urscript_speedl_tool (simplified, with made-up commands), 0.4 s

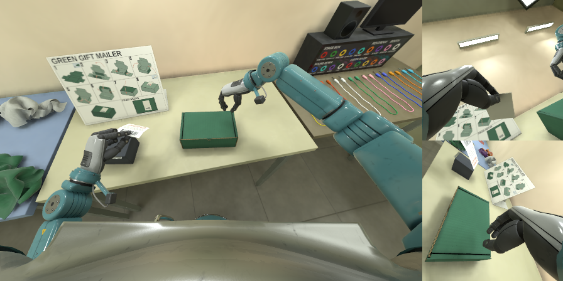R 72 414 423, 0 100 3, -90 -2 43, 15, tips 15 32 125, 21 62 126, 4 62 125. L -270 369 260, 39 42 82, 5 88 -47, 0, tips 15 -41 124, 18 -50 125, 6 -45 63. Base. Head 0 57. Camera 566, 0 84 54, 100 0 0

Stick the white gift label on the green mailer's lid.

right: speedl(in_tool([0.000, 0.000, 0.000, 0.00, 0.00, 0.00]), a=5)
right: rq_move(215)
right: set_thumb([0.000, 0.000, 0.000])
right: set_index([0.000, 0.000, 0.000])
right: set_middle([0.000, 0.000, 0.000])
left: speedl(in_tool([0.169, -0.042, 0.160, 0.01, -0.01, -0.01]), a=5)
left: rq_move(255)
left: set_thumb([0.000, 0.000, 0.000])
left: set_index([0.000, 0.000, 0.000])
left: set_middle([0.000, 0.000, 0.000])
set_base([0.000, 0.000, 0.000])
set_head([0.00, 0.00])
